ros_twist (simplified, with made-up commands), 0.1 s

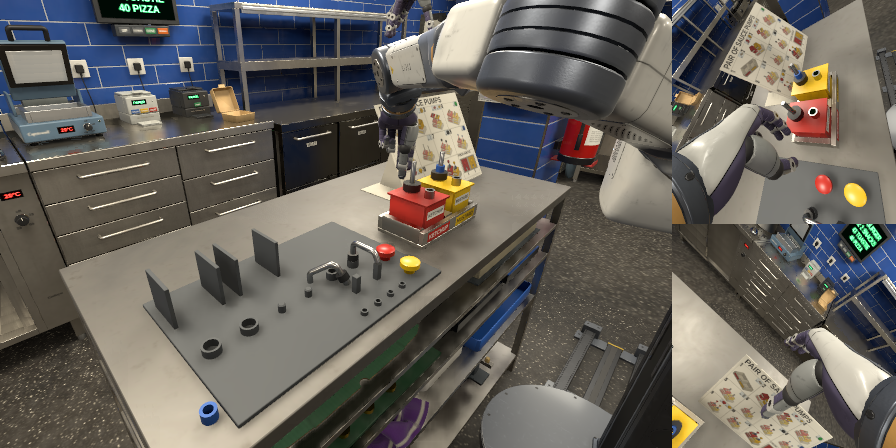R 623 -125 445, 0 0 -100, 100 0 0, 96, tips 15 -12 123, 21 106 124, 4 106 125, -13 107 122, -28 104 102. L 478 184 195, 0 0 -100, -35 93 0, 36, tips 15 -21 125, 24 -72 125, 6 -72 125, -10 -41 66, -21 -39 59. Base. Camera 199 843 421, 50 -74 -45, -83 -56 0

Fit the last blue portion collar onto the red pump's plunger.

right_twist: {linear: {x: 0.000, y: 0.000, z: 0.000}, angular: {x: 0.00, y: 0.00, z: 0.00}}
right_gripper: {position: 0.096}
right_thumb: {thumb_x: 0.000, thumb_y: 0.000, thumb_z: 0.000}
right_index: {index_x: 0.000, index_y: 0.000, index_z: 0.000}
right_middle: {middle_x: 0.000, middle_y: 0.000, middle_z: 0.000}
right_ring: {ring_x: 0.000, ring_y: 0.000, ring_z: 0.000}
right_little: {little_x: 0.000, little_y: 0.000, little_z: 0.000}
left_twist: {linear: {x: 0.009, y: 0.277, z: -0.079}, angular: {x: 0.00, y: 0.00, z: 0.62}}
left_gripper: {position: 0.036}
left_thumb: {thumb_x: 0.000, thumb_y: 0.000, thumb_z: 0.000}
left_index: {index_x: 0.000, index_y: 0.000, index_z: 0.000}
left_middle: {middle_x: 0.000, middle_y: 0.000, middle_z: 0.000}
left_ring: {ring_x: 0.000, ring_y: 0.000, ring_z: 0.000}
left_little: {little_x: 0.000, little_y: 0.000, little_z: 0.000}
cmd_vel: {linear: {x: 0.000, y: 0.000}, angular: {z: 0.00}}
